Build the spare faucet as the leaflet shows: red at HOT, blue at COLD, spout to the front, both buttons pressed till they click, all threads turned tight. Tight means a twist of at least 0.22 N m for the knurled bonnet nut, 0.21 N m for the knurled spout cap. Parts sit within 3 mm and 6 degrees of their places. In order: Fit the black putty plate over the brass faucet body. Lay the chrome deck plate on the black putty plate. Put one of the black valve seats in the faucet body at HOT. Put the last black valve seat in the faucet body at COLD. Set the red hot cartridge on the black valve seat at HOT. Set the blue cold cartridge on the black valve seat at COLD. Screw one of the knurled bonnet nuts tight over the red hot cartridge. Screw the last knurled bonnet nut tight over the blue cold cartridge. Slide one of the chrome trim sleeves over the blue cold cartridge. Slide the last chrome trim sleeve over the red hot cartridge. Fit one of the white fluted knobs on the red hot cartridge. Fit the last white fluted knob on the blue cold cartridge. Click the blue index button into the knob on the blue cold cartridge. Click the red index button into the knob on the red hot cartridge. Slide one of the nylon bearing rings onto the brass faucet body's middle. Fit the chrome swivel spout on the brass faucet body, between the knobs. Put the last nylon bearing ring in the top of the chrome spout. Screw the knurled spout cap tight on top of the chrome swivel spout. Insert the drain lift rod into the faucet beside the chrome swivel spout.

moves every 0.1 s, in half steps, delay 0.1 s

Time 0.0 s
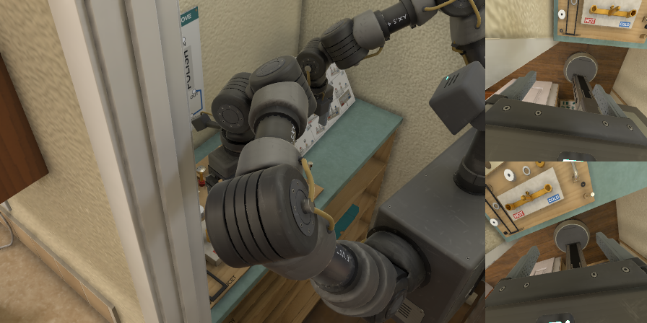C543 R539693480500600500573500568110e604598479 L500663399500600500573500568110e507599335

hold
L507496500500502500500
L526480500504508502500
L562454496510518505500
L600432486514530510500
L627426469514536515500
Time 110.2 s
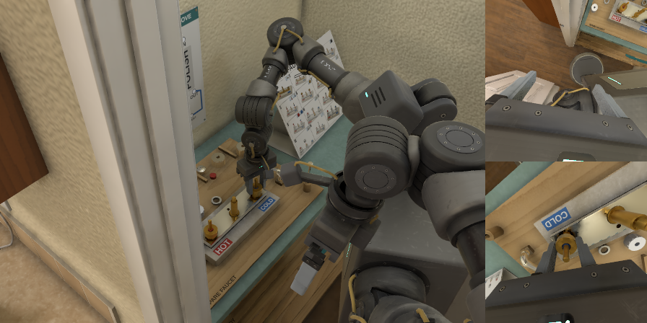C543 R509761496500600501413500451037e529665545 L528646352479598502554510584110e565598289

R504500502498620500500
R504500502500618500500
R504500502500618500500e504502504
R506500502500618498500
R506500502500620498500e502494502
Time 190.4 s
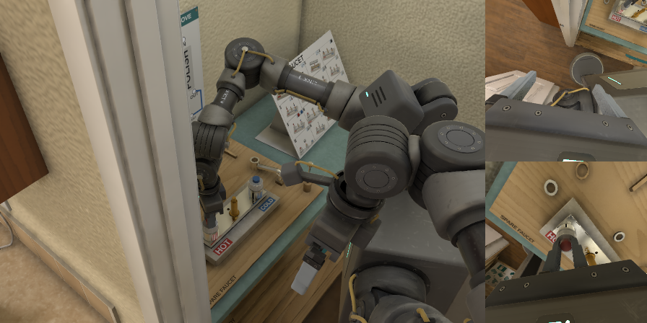C543 R477752456500600499463501593021e500659508 L528645352479598502554510584110e564598289

hold
hold
R500500500
hold
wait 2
R500484500
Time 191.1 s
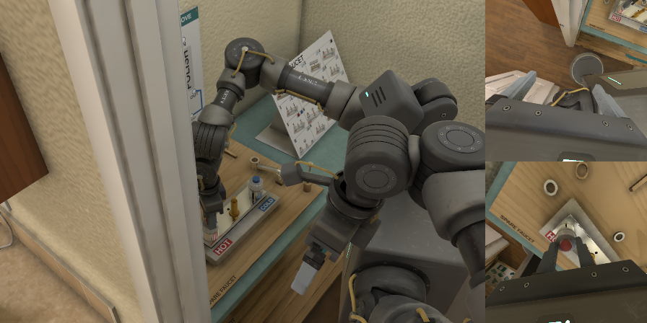C543 R477752456500600499463501593035e500659508 L528645352479598502554510584110e564598289

R494470498500500500508
R471478484500502500500
R446504467502504498517
R428530456502506498500
R424548456502506500500
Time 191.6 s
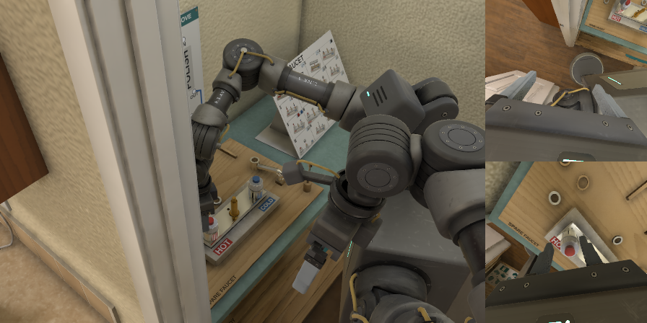C543 R470749452501600500464500593052e499657503 L528645353479598502554510584110e564598289

R434564463500508500500
R444570467500508502500
R459570476500506502500e483548447
R473566485500504502500 Le500500500
R484556491
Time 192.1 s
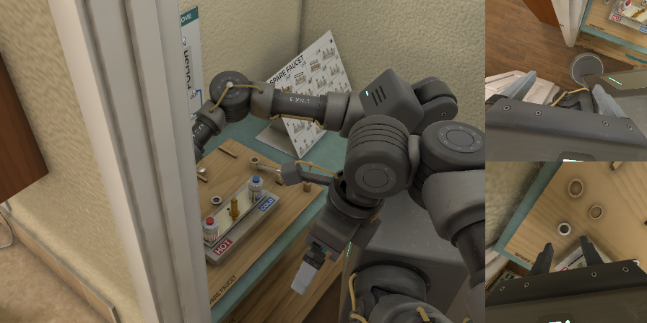C543 R455765444501600500470500595052e492669486 L528645353479598502554510583110e564597289

R494546496500502502500
R496522500
hold
hold
hold
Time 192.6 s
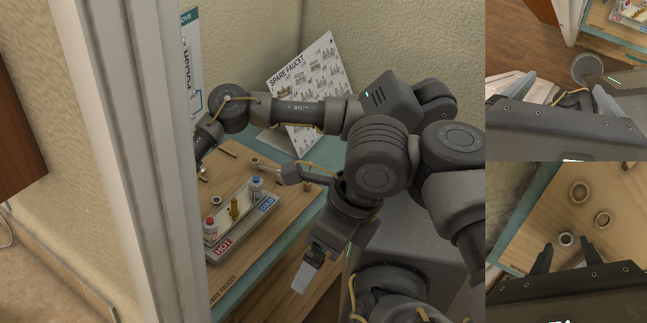C543 R454773443500600500471500596052e491676483 L528645352479598502554510584110e565598289

hold
R500512500
R500526500
R502532500
R500524500
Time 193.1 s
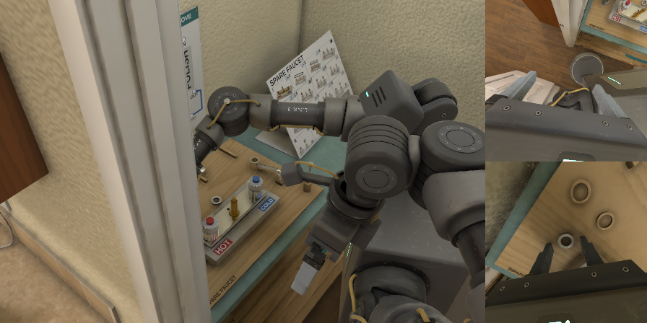C543 R454776443500600500471500596052e491678483 L528645352479598502554510584110e564598289

R500514500
R500506500
hold
R500500500500500500471
hold
hold
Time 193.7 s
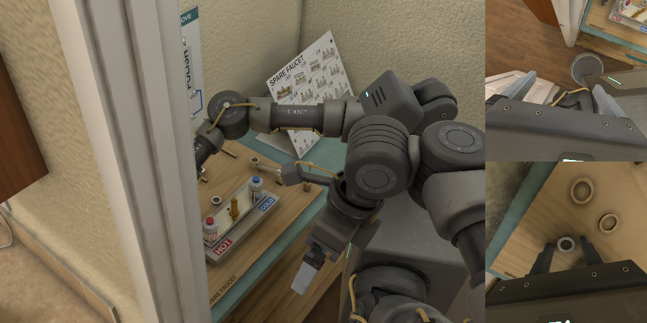C543 R454778443500600500471500596051e491680482 L528645352479598502554510584110e564598289

hold
hold
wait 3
R500480500
R502456502e500462508
R508426506
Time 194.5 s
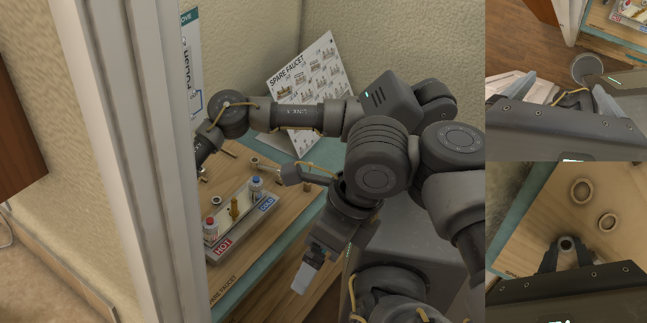C543 R454776443500600500471500596032e491680482 L528646352479598502554510584110e564598289

R515410511
R527400521
R540400534
R556412549e528432570
R567426558e538424574
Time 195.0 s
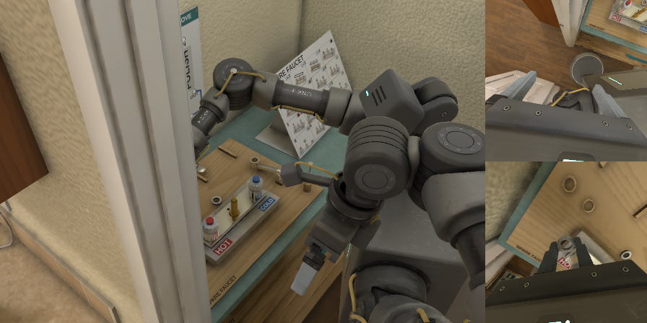C543 R460754448499600500471500596032e494664492 L528646352479598502554510584110e564597288

R579442566e546430580
R585456570e550448583
R588474575
R586488575
R579504568
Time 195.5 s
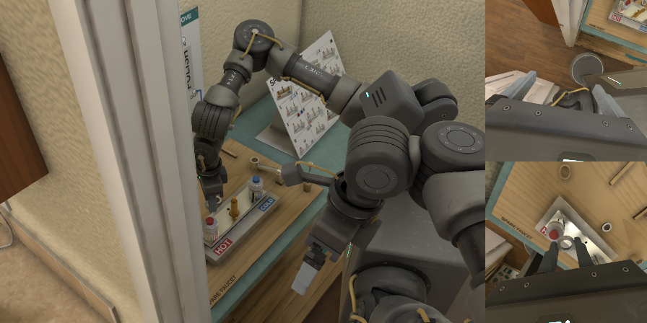C543 R480742465499600500471500596032e505649513 L528645352479598502554510584110e565598289

R567516558
R550526541
R533528526
R515518511
R504508502
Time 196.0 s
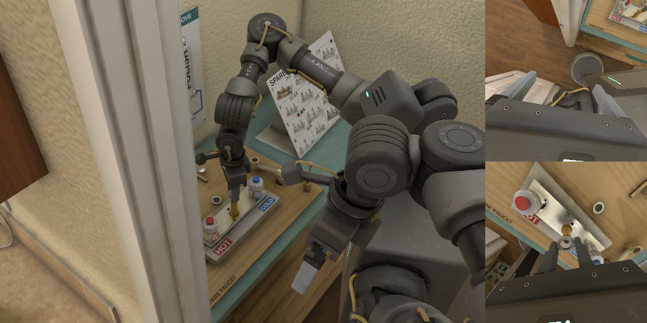C543 R493746476500600500471500596032e514652527 L528645352479598502554510584110e565598289

R500502500
hold
hold
R500502500
R500506500
R500510500
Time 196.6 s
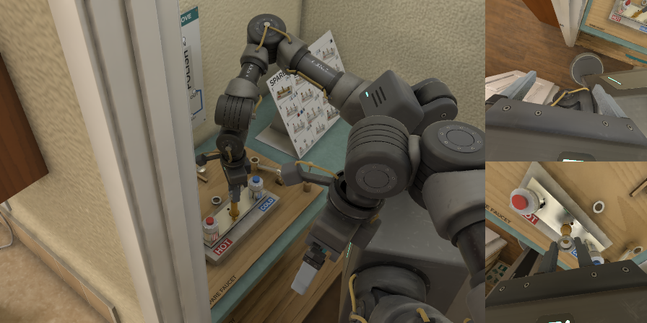C543 R493747476500600500471500596032e514653528 L528645352479598502554510584110e565598289

R500512500
R500512500
R500512500
R500512500
R500510500
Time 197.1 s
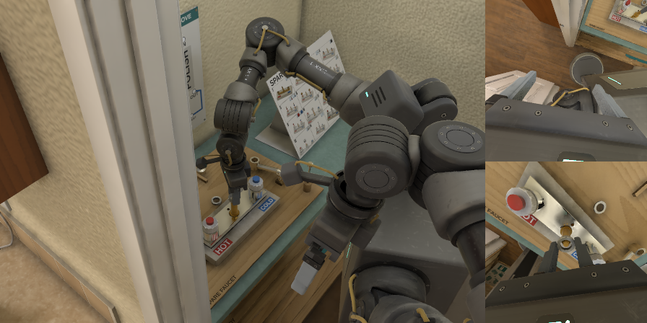C543 R493750476500600500471500596032e513655527 L528645352479598502554510584110e565598289

R500508500
R500506500
R500506500
R500506500
R500508500
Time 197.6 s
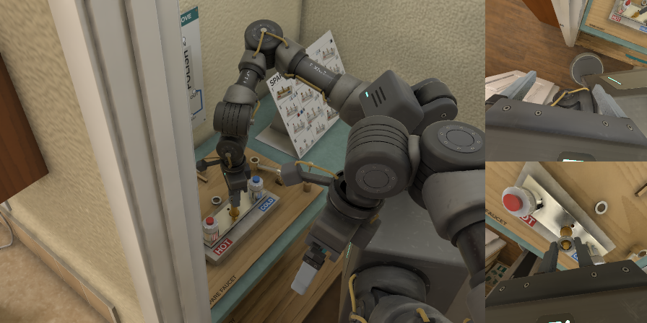C543 R493752476500600500471500596032e513657527 L528645352479598502554510584110e565598289

R500510500e496498494
R500512500e496502496
R500512500
R502512500
R502512500
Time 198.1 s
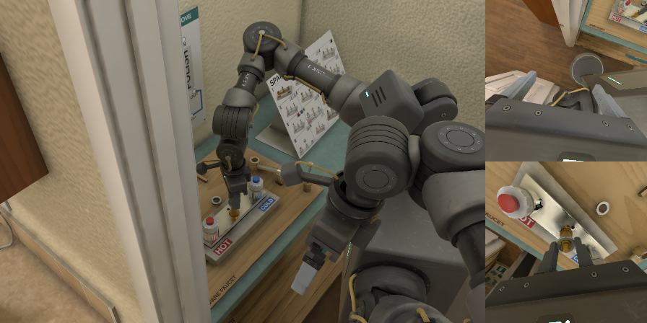C543 R493755476500600500471500596032e512658527 L528646352479598502554510584110e564598289

R500512500
R500512500
R500512500
R500512500
R500512500
